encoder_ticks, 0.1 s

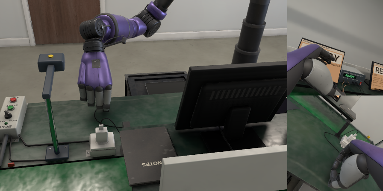R joints -8 30 48 94 -128 78 142, 484 -904 7, 1 -1 -100, 100 0 1, 0, tips 30 65 196, 33 96 199, 9 76 129, -18 71 116, -37 68 105. L joints -1 18 -18 132 23 -35 53, 659 75 313, 39 -84 -39, -88 -23 -41, 168, tips 26 18 216, 37 -182 218, 7 -183 219, -22 -184 213, -49 -181 180. Torso joints 525. Camera 1531 -939 780, -81 16 -56, 17 98 3
1957,2392,2591,3114,593,2934,3661,0,30,65,196,33,96,199,9,76,129,-18,71,116,-37,68,105,2039,2256,1842,3550,2304,1646,2653,168,26,18,216,37,-182,218,7,-183,219,-22,-184,213,-49,-181,180,525

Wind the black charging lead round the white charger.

1957,2393,2591,3114,593,2934,3661,0,30,67,195,33,93,198,10,76,130,-17,71,115,-37,68,104,2039,2256,1842,3550,2304,1646,2653,168,26,18,216,37,-182,218,7,-183,219,-22,-184,213,-49,-181,180,525
